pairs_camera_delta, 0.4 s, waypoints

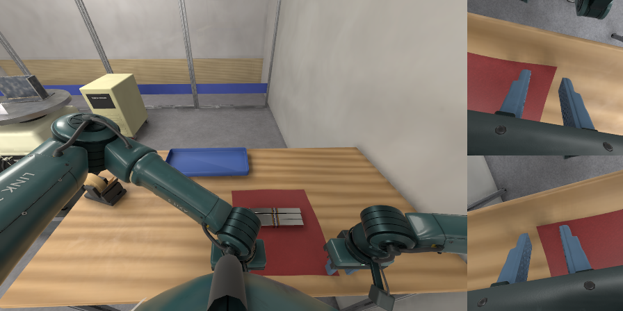R 265 286 427, 1 77 64, -100 1 1, 36. L 9 285 426, -1 76 65, -100 0 -1, 36. Base. Camera 526, 0 -76 -65

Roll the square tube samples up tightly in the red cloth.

R: position x=-2 y=+19 z=+14 rotation rx=+0.1 ry=+0.0 rz=+0.0 | L: position x=+1 y=+21 z=+12 rotation rx=+0.1 ry=+0.0 rz=-0.1
